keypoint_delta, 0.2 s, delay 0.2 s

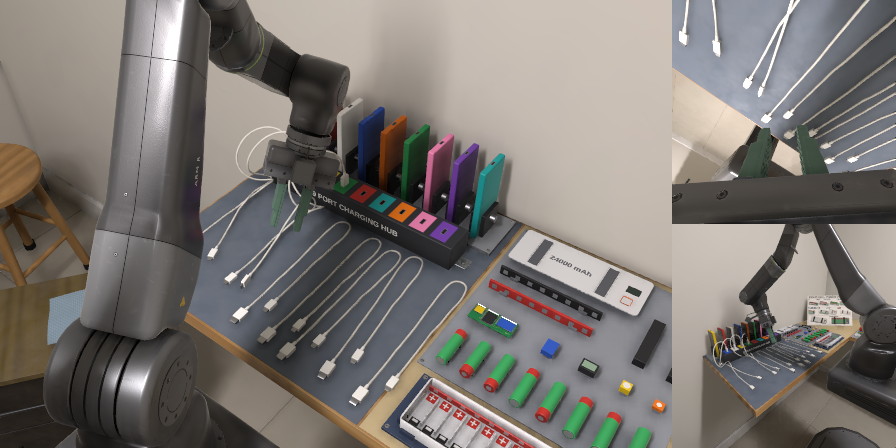R -93 715 792, -28 88 -38, 95 31 3, 27. Base. Camera 836, -1 67 74, 100 2 0

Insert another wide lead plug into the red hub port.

R471551476471449456466433414 B500500500
